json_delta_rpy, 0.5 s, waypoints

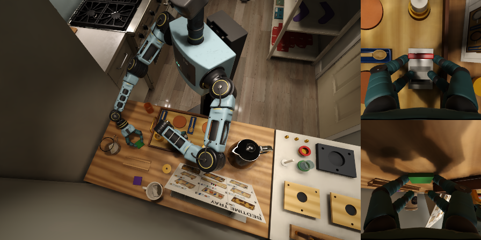R 530 64 27, -10 72 -69, -99 -15 0, 44, tips 19 -30 131, 19 30 131, -19 23 130, -19 -22 130. L 290 223 55, -28 29 -91, 71 71 0, 44, tips 19 30 131, 19 -30 131, -19 -22 130, -19 22 130. Base. Camera 361 493 1035, -13 -38 -92, -86 50 -9

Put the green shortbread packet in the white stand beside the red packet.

{"right": {"position": {"x": -0.9, "y": 0.3, "z": 7.3}, "rotation": {"roll": 0.0, "pitch": 0.1, "yaw": 0.0}, "grip": 0.26, "thumb": {"thumb_x": 0.1, "thumb_y": 5.6, "thumb_z": -1.0}, "index": {"index_x": 0.0, "index_y": -8.2, "index_z": -1.6}, "middle": {"middle_x": 0.0, "middle_y": -0.4, "middle_z": -0.1}, "ring": {"ring_x": 0.0, "ring_y": 0.4, "ring_z": -0.1}}, "left": {"position": {"x": 0.1, "y": 0.3, "z": 7.9}, "grip": 0.49, "thumb": {"thumb_x": 0.0, "thumb_y": 7.0, "thumb_z": 0.2}, "index": {"index_x": 0.0, "index_y": -6.9, "index_z": 0.3}, "middle": {"middle_x": 0.0, "middle_y": -9.1, "middle_z": 0.5}, "ring": {"ring_x": 0.0, "ring_y": 8.6, "ring_z": 0.5}}, "base": {"forward": -0.1, "left": 0.0, "turn_left": 0.0}}
